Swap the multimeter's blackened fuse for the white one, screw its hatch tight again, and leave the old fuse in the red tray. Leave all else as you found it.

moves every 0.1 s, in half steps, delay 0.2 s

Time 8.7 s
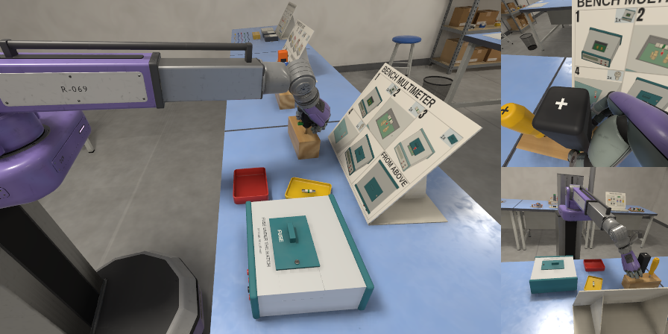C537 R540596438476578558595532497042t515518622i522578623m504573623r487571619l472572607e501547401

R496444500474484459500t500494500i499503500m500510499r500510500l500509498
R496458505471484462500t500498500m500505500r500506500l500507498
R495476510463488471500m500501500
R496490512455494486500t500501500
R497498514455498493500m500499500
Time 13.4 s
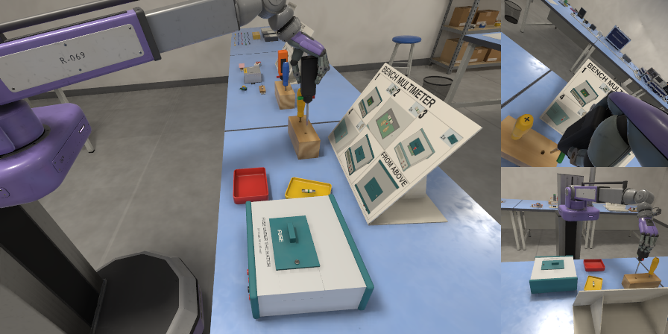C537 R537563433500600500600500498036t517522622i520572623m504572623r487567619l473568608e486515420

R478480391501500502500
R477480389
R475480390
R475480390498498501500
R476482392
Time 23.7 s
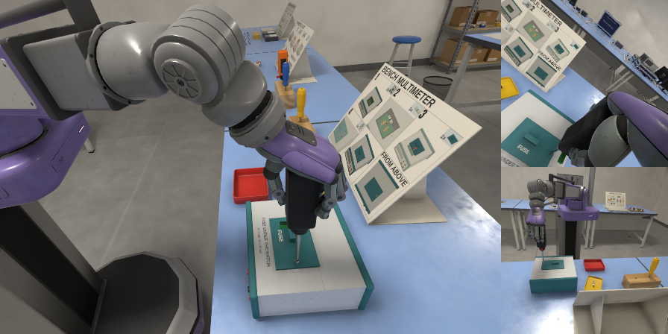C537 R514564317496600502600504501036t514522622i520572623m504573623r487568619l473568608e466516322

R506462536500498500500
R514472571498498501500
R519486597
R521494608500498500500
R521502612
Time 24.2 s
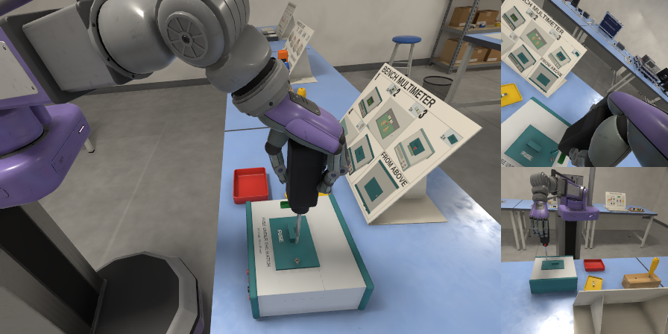C537 R516557329495600501600505503036t514522622i520572623m504573623r487568620l473568608e468510332

R522504609
R522506609
R521504608t504539483r500495499
R522504609
R521504608502498499500
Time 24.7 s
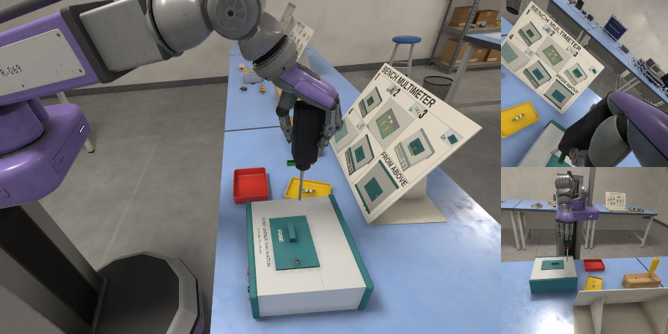C537 R522559354495600501600505504036t514522622i520572623m504573623r487568620l473568608e473511355

R522506609
R522506609
R521506608
R521504608
R521504608
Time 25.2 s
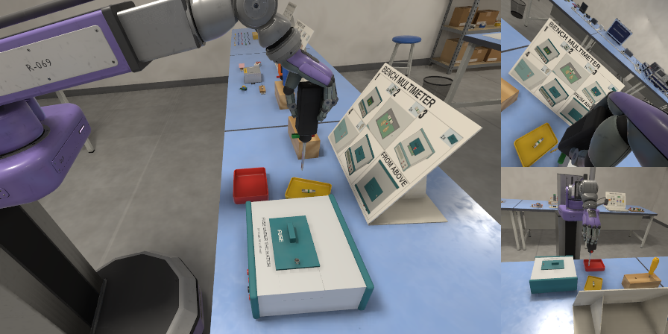C537 R528561382495600502600505504036t514522622i520572623m504573623r486568620l473568608e478513377

R521504608500498500500
R521504608
R522504606
R521504605
R520506606
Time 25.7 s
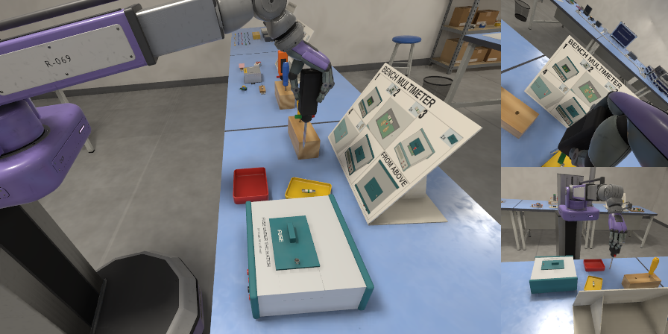C537 R533563410495600501600505505036t514522622i520572623m504573623r486568620l473568608e485515401

R518504600502498499500
R517502591
R514500567
R509500544
R503498524t505539483
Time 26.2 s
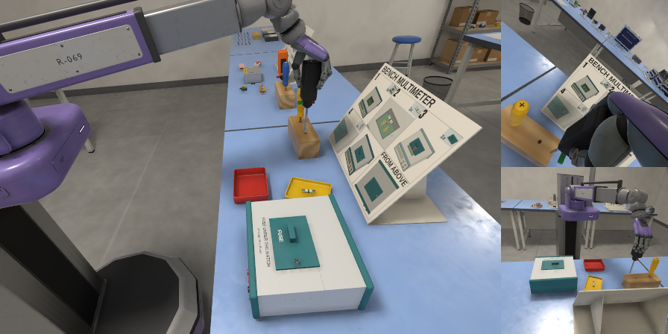C537 R539565436495600501600505506036t514522622i520572623m504573623r486568620l473568608e491516421

R500496512
hold
hold
R499496498
hold
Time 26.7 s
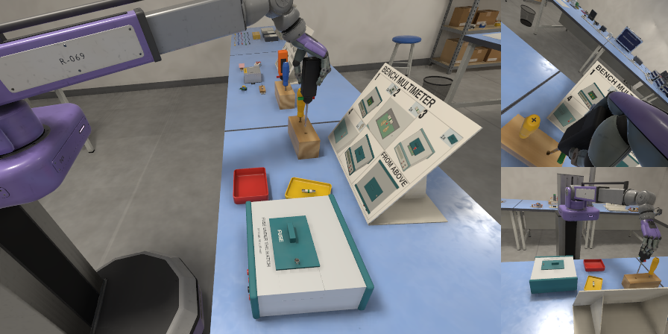C537 R540566441495600502600505506036t515522622i520572623m504573623r487568620l473568608e491516425

hold
hold
hold
R498494494
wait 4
R499500498
R499506498
R499508498
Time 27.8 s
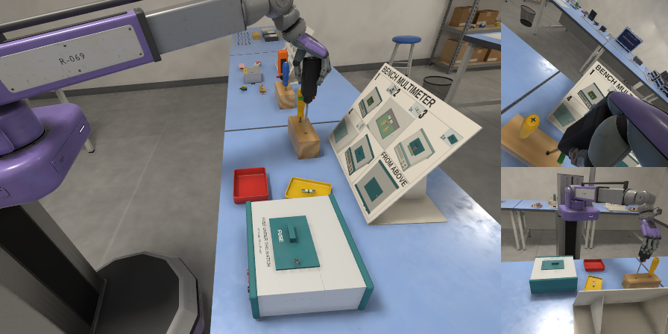C537 R540566441495600502600505506036t515522622i520572623m504573623r487568620l473568608e492516424

R497508499499500498500
R497508499
R497508499
R499508498
R499508498
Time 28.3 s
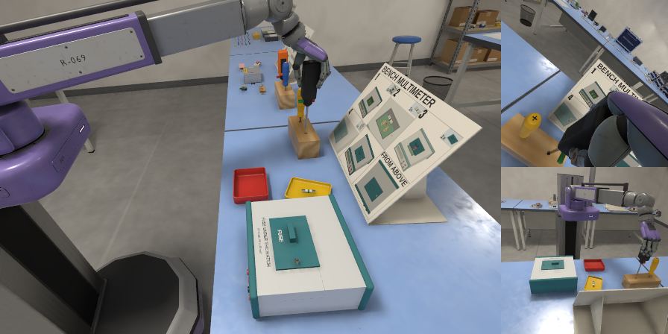C537 R540569441496600501600504506036t515522622i520572623m504573623r487568620l473568608e491519425

R498508497
R498506497
R498506497
R499508498
R499508498
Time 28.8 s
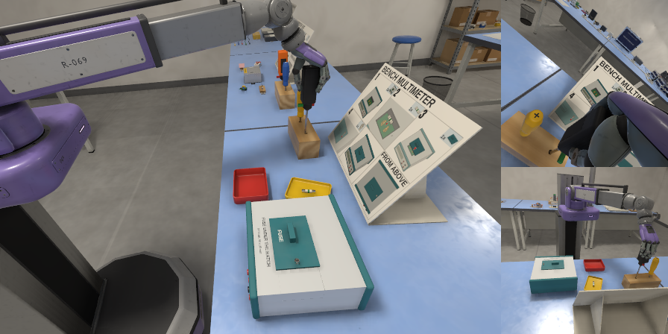C537 R540571441496600501600504506036t515522622i520572623m504573623r487568620l473568608e491522425

hold
hold
hold
R498514497
R498532497
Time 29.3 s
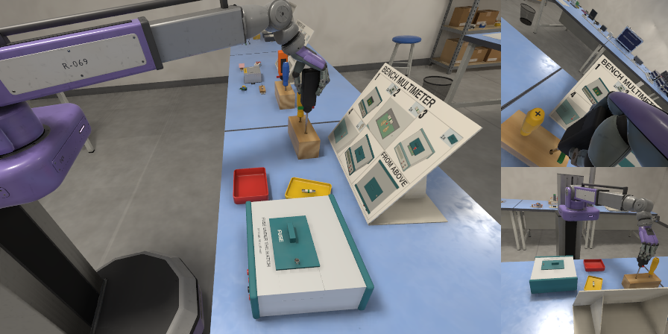C537 R540573441496600501600504506036t515522622i520572623m504573623r487568620l473568608e491523425

R499546498
R499548498
R497544499
R496534498
R498518497
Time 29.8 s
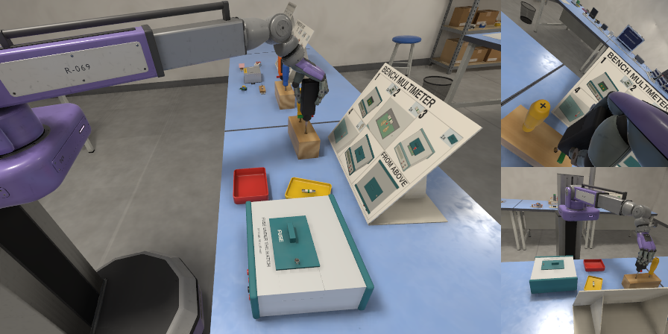C537 R540584441496600501600504506036t515522622i520572623m504573623r487568620l473568608e491533425

hold
R499496498
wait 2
Rt501521494i500487498m500494499r501498500
R498496497502500499500t501500500i500499500m501500500r500501500
Rt500499500i500501500m500501500l500501500
R499494498
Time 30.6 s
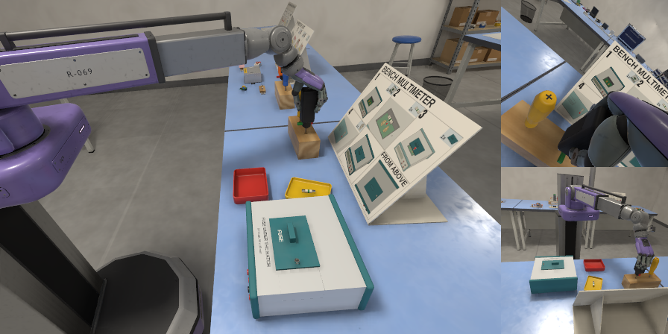C537 R540587441496600501600504506037t515521622i520573623m504573623r487568620l473568608e491535425

Rt500500499i500501500m500501500r500501500l500502500
R499492498i500501500m500501500r500502500l500502500
R496478498t500496500i500505500m500505500r500505500l500506500
R498460497t500493500i500506500m500508500r500510500l500509499
R499438498t500492500i500508499m500510499r501512500l500511499
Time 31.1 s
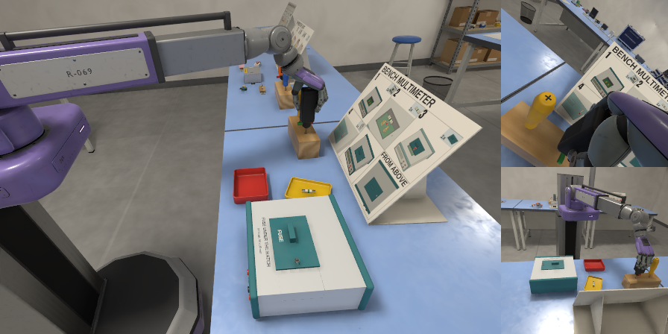C537 R540586441496600502600504506041t515519622i520575623m504575623r486570620l473570608e491534425

R499426498t500492500i501508500m500510500r501512500l500512498
R499426498t500496500m500506500
R498434497m500502500l500506498
R498448497m500499500
R498464497m500498500
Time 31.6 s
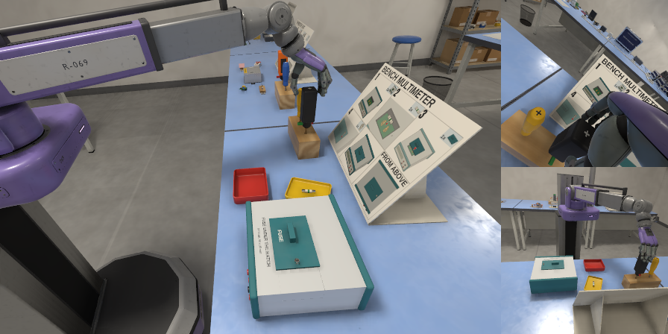C537 R540571441496600502600504506063t515509622i521586623m504588623r487586620l472585605e491520425

R499480498
R499488498
hold
hold
hold
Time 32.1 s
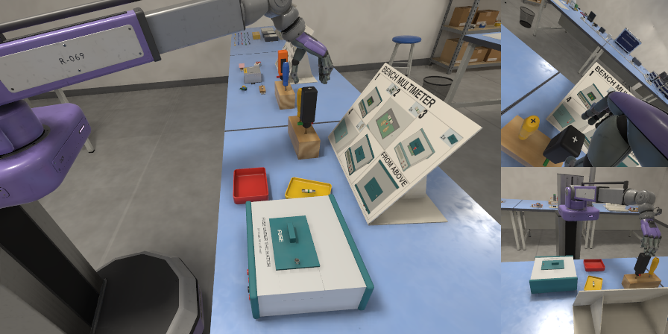C537 R540565441496600502600504506062t515509622i521586623m504586623r487586620l472587605e491516425

Rt500499500i500501500m500499500
Rt499495501i498505499m500489498r500495499l500499500
Rt500489501i497511497m501470489r500480495l501485502
Rt500484500i495514496m502458474r502456479l505464496
Rt500486499i496512496m502465471r504453463l507454480
Rt500491499m501481480r504467465l507461469
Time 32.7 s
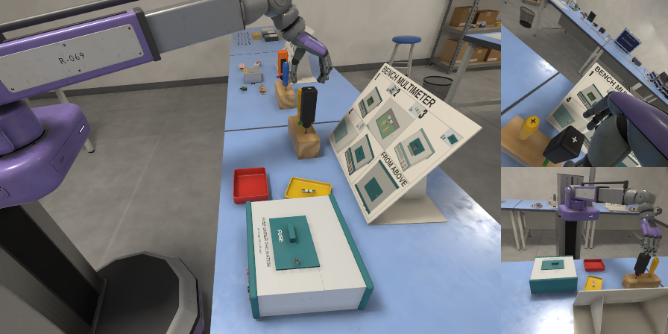C537 R540564441496600502600504506063t515496623i517599620m505550607r488554609l475563605e491516425

Rm501493491r502487478l505480473
Rm500496492l502493483
Rr500499497l502498495
R496500486t500504500i500497501l502499495
R491506463t500508500i500494502
